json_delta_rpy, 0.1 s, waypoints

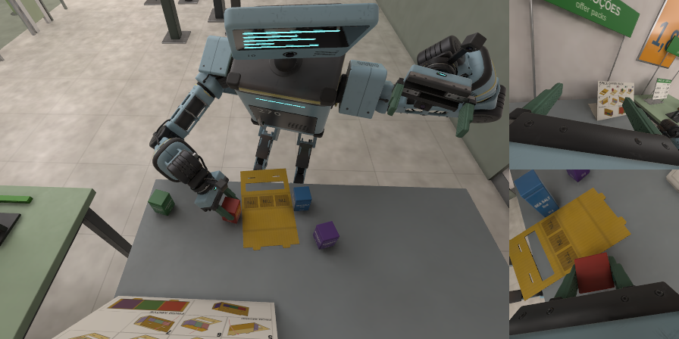R 525 -52 51, -1 57 -82, 100 2 0, 50. L 423 330 427, 98 -18 -7, -18 -98 4, 110. Base. Camera 861 142 747, -57 -20 -79, -31 95 -2

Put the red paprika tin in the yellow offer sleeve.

{"right": {"position": {"x": -0.1, "y": 0.1, "z": 0.1}, "rotation": {"roll": 0.4, "pitch": -0.4, "yaw": 0.5}, "grip": 0.36}, "left": {"position": {"x": -0.1, "y": -0.1, "z": 0.0}}, "base": {"forward": 0.1, "left": 0.4, "turn_left": 0.0}}
